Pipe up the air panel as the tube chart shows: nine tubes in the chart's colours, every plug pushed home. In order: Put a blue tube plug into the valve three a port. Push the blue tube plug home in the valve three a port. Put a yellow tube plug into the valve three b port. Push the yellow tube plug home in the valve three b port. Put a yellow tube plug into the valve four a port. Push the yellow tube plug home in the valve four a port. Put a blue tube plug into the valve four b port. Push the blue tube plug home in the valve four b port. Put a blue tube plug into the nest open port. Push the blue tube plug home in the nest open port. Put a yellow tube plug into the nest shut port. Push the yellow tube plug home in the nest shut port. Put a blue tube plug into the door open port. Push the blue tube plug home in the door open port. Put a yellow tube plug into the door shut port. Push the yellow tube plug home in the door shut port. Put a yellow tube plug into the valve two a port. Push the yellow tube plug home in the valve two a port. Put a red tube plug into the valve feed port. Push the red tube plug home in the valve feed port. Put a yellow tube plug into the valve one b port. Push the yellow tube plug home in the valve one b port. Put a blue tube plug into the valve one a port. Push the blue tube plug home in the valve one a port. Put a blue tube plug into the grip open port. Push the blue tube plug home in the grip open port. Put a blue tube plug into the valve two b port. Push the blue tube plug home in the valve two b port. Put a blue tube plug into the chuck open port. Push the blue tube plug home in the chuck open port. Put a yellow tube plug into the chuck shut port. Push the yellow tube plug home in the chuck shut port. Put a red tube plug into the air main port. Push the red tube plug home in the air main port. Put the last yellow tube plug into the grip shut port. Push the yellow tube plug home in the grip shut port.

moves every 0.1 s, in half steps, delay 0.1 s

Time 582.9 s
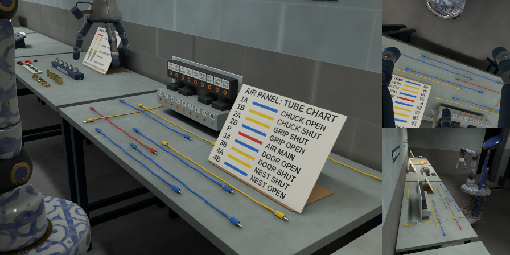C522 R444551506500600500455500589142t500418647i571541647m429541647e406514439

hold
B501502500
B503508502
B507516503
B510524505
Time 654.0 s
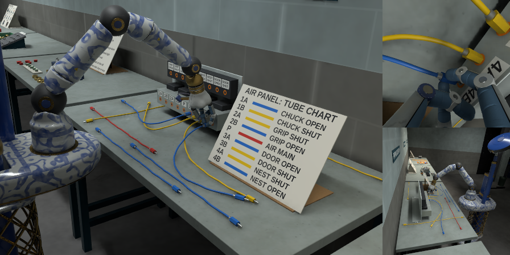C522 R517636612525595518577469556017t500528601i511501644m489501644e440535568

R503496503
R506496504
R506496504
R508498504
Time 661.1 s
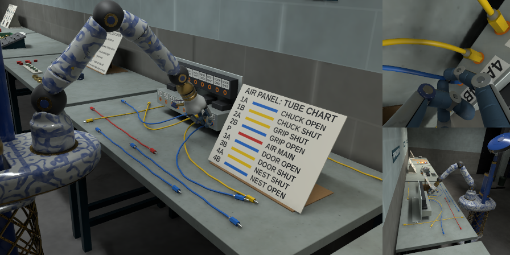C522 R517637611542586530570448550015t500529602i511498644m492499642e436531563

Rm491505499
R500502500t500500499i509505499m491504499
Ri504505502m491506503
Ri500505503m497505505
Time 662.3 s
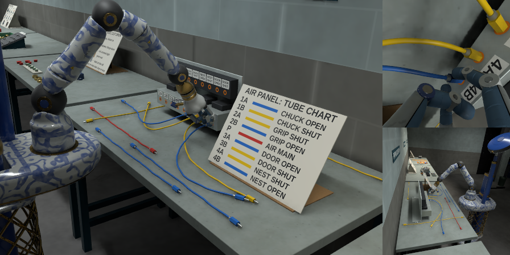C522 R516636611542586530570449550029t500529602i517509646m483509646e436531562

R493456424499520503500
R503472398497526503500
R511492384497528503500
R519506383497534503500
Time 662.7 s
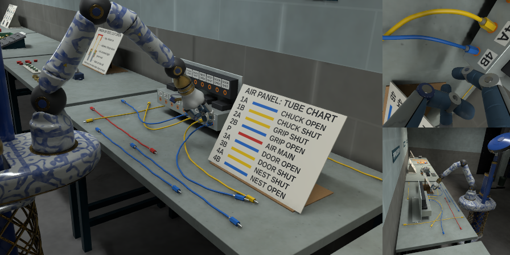C522 R516629590545587521578450538028t500528602i517509646m483509646e427525556

R522514387496540501500
R525518388496542499500
R526522385495540498500
R529522382495538498500
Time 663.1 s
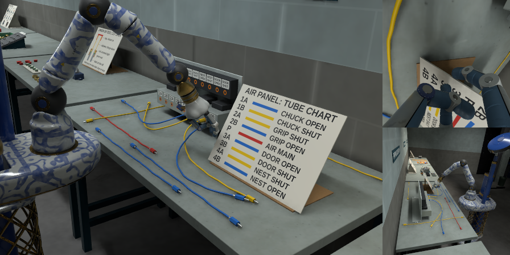C522 R522632566548587506586451516028t500529602i516509646m483509646e429526556

R529522382496538495500
R527522383495536493500
R528522385497536491500
R529522382497536491500
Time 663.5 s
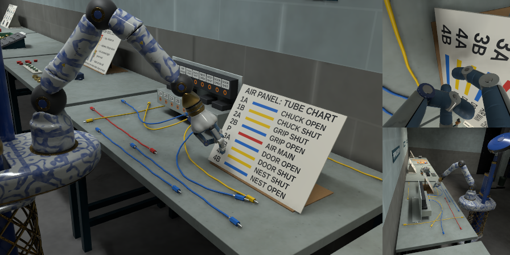C522 R528637541552585492585448494028t500528602i516509646m483509646e435530554

R529522382498536488500
R527522383497536486500
R526522385497536486500
R525520396497532486500
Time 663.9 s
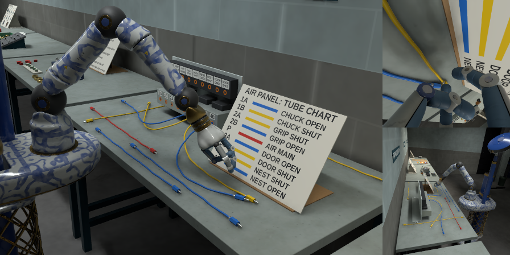C522 R533641520554582479578442476028t500529602i516509646m483509646e441535551

R524518409497526486500
R516512435499518490500
R510508461500512494500
R504504482499506496500
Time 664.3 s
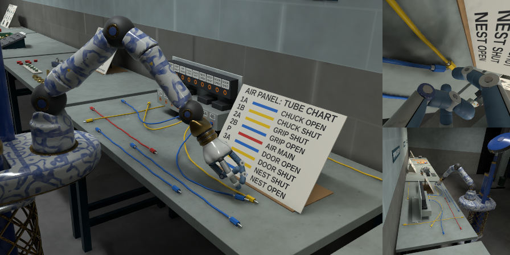C522 R537644503556577470568437463028t500528602i516509646m483509646e447542548

R502502495
hold
hold
R501510502510500516500
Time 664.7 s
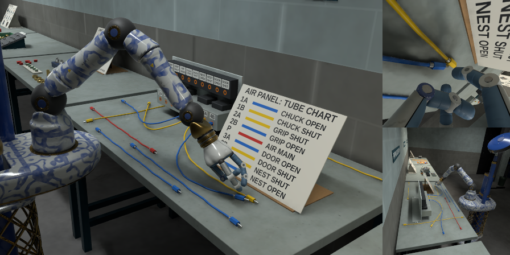C522 R538644501556577468567436463028t500529602i516509646m483509646e448543548

R499522503517500532500e508518457
R496528495521500537500e513530447
R493526492520500533500
R493516492514500523500
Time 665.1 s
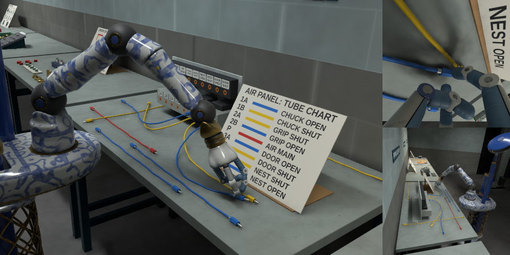C522 R537649501539589478578455456028t500529602i516509646m483509646e450546541

R495506493
hold
hold
hold
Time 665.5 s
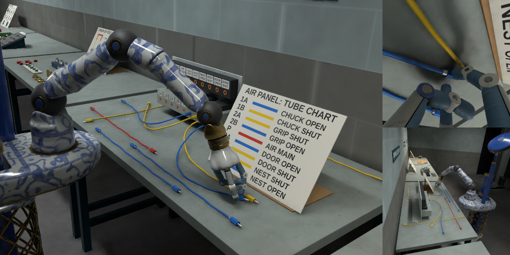C522 R536651500532593482581463455028t500528602i516509646m483509646e451550537

hold
R504506505
R506512511500502500500
R505510509500504500500
R501504504
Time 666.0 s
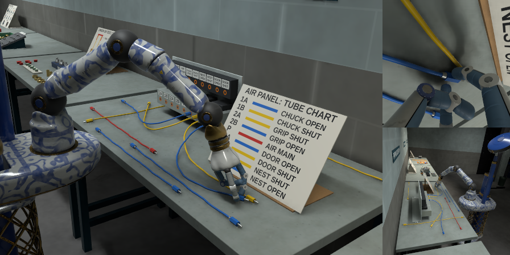C522 R536652501532593482581463454028t500529602i516509646m483509646e452551538

hold
hold
hold
Ri491495501m509495501
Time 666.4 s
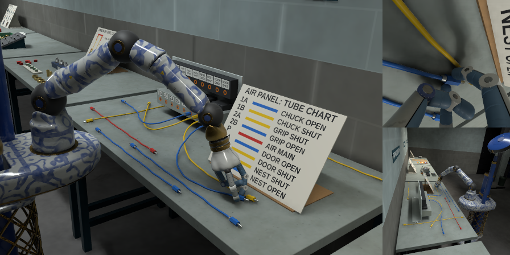C522 R536652502532593481580463453028t500528602i516509646m483509646e452551539

Ri484491492m517491492
Ri482490490m518490490
Ri482490488m519491488
Ri483494491m520494488
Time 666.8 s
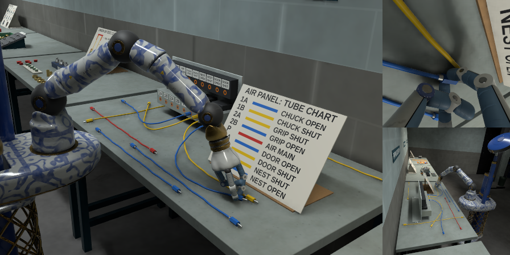C522 R537652502532593481580462453019t500529602i512502645m488503645e452551539

Rm522498487
Rm521499488
hold
Ri481497490
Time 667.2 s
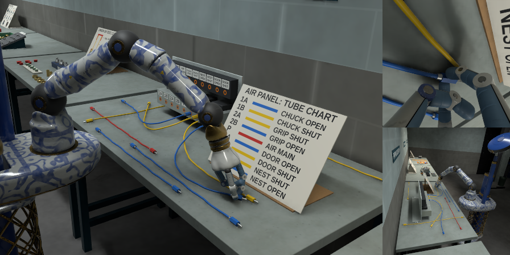C522 R536652502532593481580462453018t500529602i513500645m490502643e452551539

hold
hold
R501486502
R498466507500498500500
R492442532501492502500
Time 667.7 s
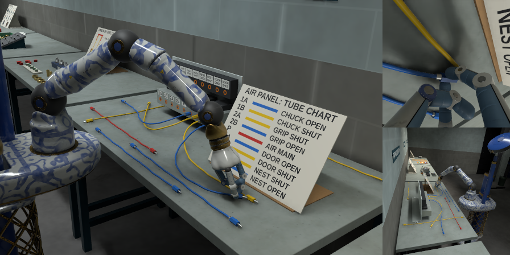C522 R537650502532593481580463453017t500528602i512499644m491504643e452550539

R482430563499486504500
R476440595499480504500
R470460614500474506500
R466472622501472508500
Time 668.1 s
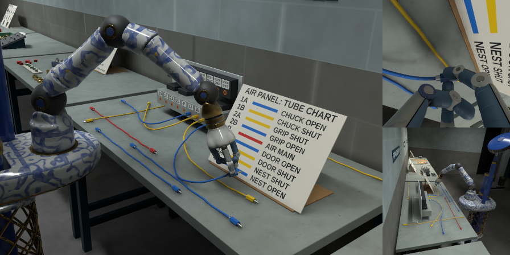C522 R532638517533593484586464463017t500529602i512497644m494507643e446541545

R467476624501472508500
R467476626501470508500
R467476626500470506500
R467474624502472506500
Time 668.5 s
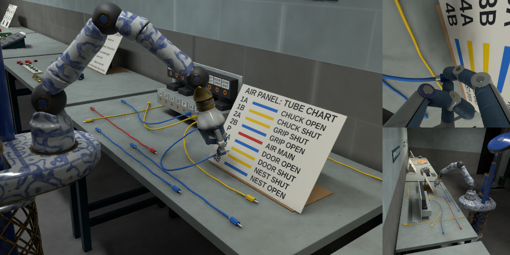C522 R524633546531595491594468484017t500528602i512497644m494507643e436531556

R467474624502472506500
R467474624502470506500
R467476624501470504500
R467474624501470504500
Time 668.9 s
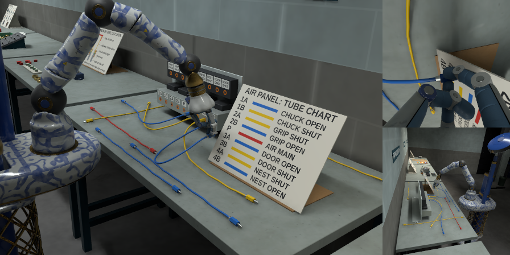C522 R518628568529596497596471502017t500529602i512496644m494507643e431527561

R466472622501468504500
R468468621503470503500
R468466621503474503500
R467464619503474501500
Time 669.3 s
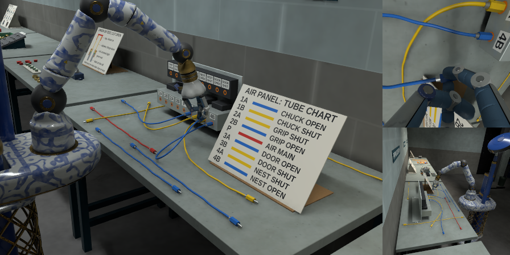C522 R510621597527596505593473524018t500529602i511496643m494507643e425525568

R469460619503472501500
R469460619503472501500
R469462619502472499500
R468462621502472499500
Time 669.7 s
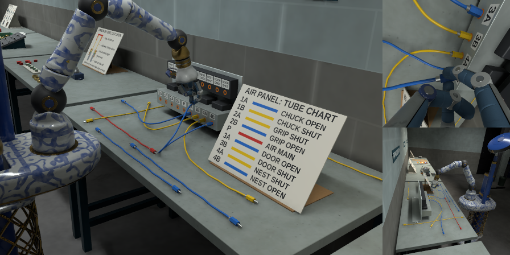C522 R504614619525596510588473540017t500528602i511496643m494507643e423524573

R471462618504472499500e509510526
R494474606504478499500
R520488588502484499500
R529502560
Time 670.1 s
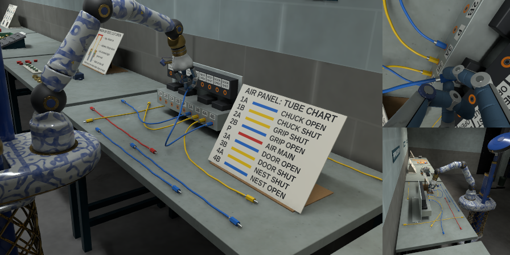C522 R500607642524596516579471554017t500529602i511496643m494507643e425527579

R526506533
R515502512
R507500502
hold
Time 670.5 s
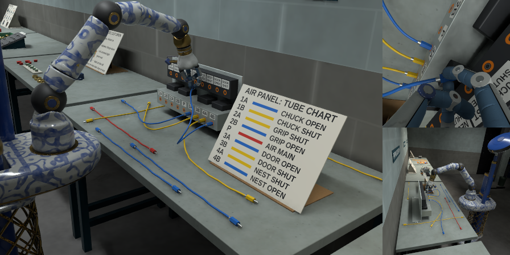C522 R504608649523596516578472556017t500528602i511496643m494508643e431533585

R499500498
R499500498502500499500
hold
hold
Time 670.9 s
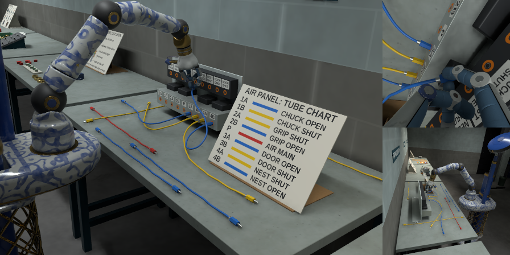C522 R504608649524596517578471556018t500529602i511495643m494508643e431533584

hold
hold
hold
hold
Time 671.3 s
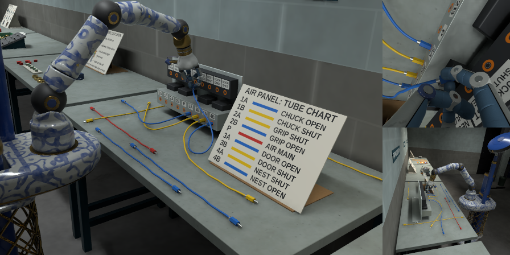C522 R504608649524596517578471556018t500529602i509493641m495510643e431532584

hold
hold
hold
hold
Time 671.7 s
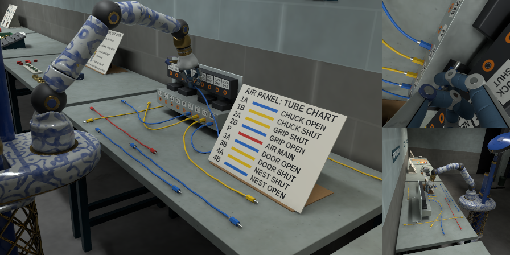C522 R504608649524596517578471556019t500528602i498489634m503512639e431532584

Rt500500499
hold
hold
Rt500500501
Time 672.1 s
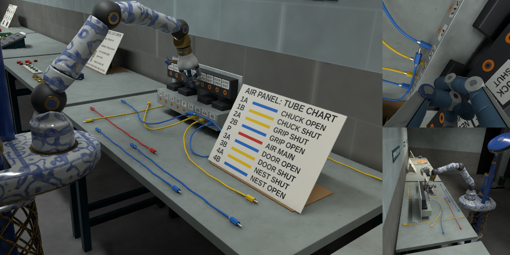C522 R504608649524596517578471556016t500529601i495492633m504508638e431532584

hold
hold
hold
hold
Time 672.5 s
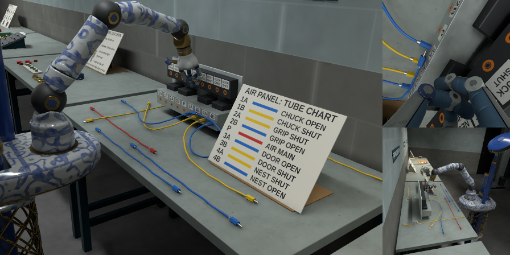C522 R504608649524596517578471556016t500528603i495492633m504508638e431532584

Rt500500498
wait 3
Rt500500501i511512511m481500509
Ri514514511m479501509
Rt500500502i514513510
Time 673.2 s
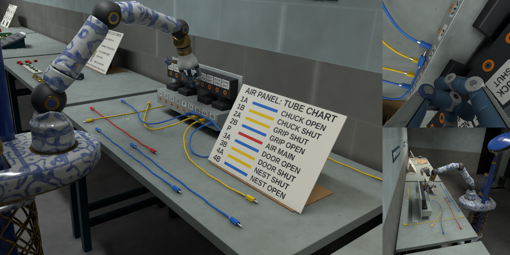C522 R504608649524596517578471556014t500529601i495493635m502508640e431532584

Ri514510506
Ri511506504
hold
Rt500500499i504502501
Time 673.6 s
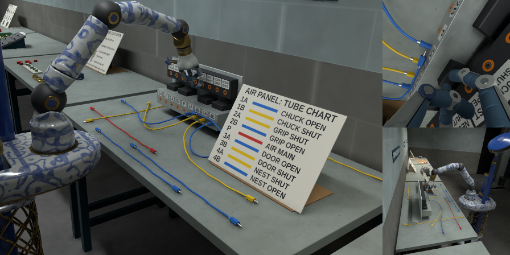C522 R504608649524596517578471556025t500529603i513507646m484509647e431532584

Rt500499498
hold
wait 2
R500500483499500498500t500501501
R501500460502500495500
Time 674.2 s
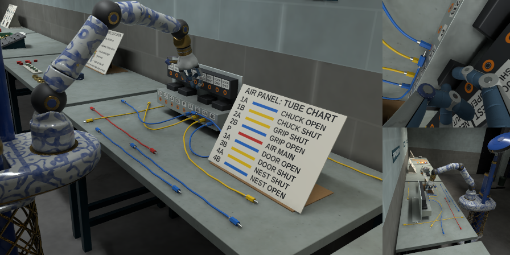C522 R504608649524596517578471556028t500528601i517509647m484509647e431532584

R503498423506500492500t500501501
R505496392507500491500t500500501
R505498373509500489500
R506502371509500489500
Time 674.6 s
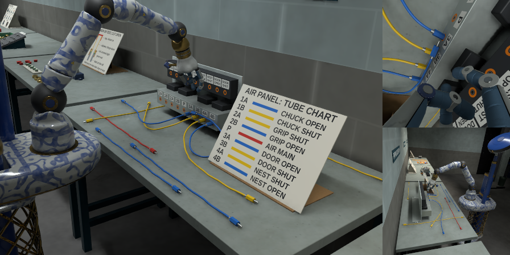C522 R505608634529594520576465555028t500529602i517509647m484509647e425526575

R505524380508500487500
R504552395508500487500
R503588429509500489500
R508612461507500489500
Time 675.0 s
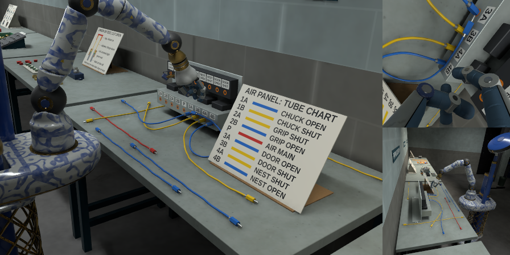C522 R507613610537589527572454552028t500528603i517509647m484509647e418520563

R516612492
R523596511501500497500
R520568516
R515544512
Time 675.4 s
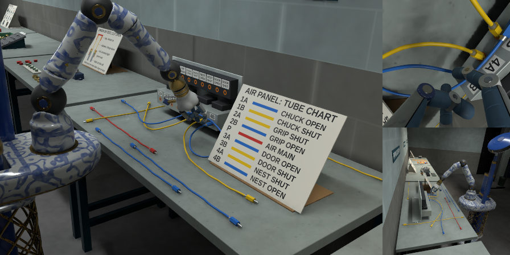C522 R510635606542586530570449550028t500528603i517509647m483509647e430527560

R507520508
hold
hold
hold
